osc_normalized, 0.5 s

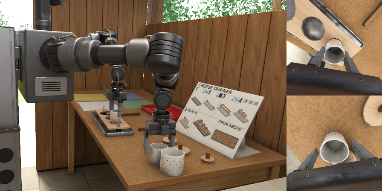R 403 -406 52, 0 0 -100, 99 -17 0, 97. L 406 8 96, 0 0 -100, 28 -96 0, 52. Base. Camera -161 -1194 458, 51 84 -19, 86 -51 6

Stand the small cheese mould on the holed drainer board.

[0.000, 0.000, 0.000, 0.000, 0.000, 0.000, -0.77, 0.002, 0.001, -0.060, 0.000, 0.000, 0.000, 0.15, 0.000, 0.000, 0.000]
